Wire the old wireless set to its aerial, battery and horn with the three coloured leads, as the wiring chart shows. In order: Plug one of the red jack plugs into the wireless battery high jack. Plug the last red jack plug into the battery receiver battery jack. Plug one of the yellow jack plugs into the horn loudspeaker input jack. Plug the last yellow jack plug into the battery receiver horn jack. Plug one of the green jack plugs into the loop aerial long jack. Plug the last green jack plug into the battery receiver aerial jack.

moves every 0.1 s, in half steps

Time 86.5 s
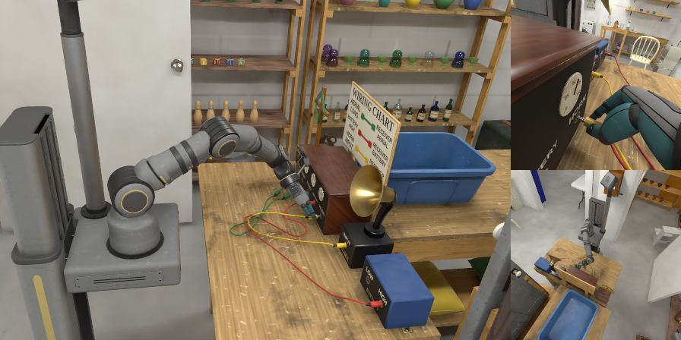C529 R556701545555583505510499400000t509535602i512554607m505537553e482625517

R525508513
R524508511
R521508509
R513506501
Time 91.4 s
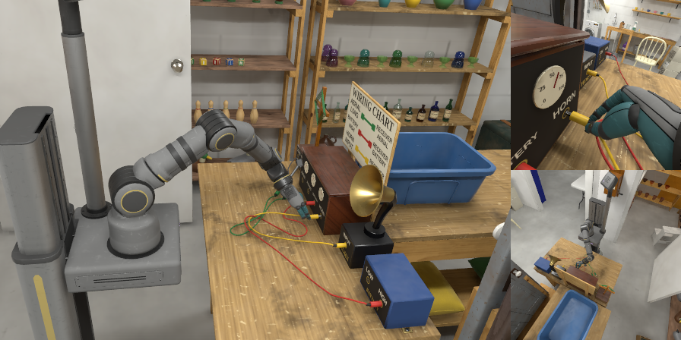C529 R551701543555583508516500401000t511535604i513548606m505537559e480620514

R526500511
R524500510i506470484m500500497
R520500507
R515500505
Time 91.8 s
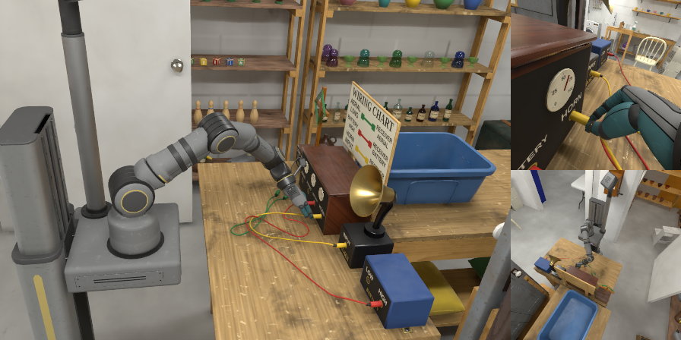C529 R553701544555583508515500401000t511536604i513549606m505537556e481622515

R508500503502498499500m500500498
hold
hold
Rm500501498
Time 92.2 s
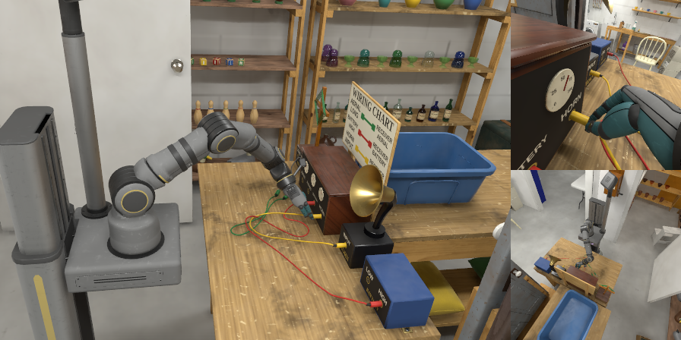C529 R553701544555583508515500401000t511536604i513549606m506538554e480621514

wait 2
Rt504523488i505473486
Rt503509495i503486494m500500502
Rt501492500i500502499m500497506
Rt501486500i499508499m500499508
R508500503t501484501i499509500
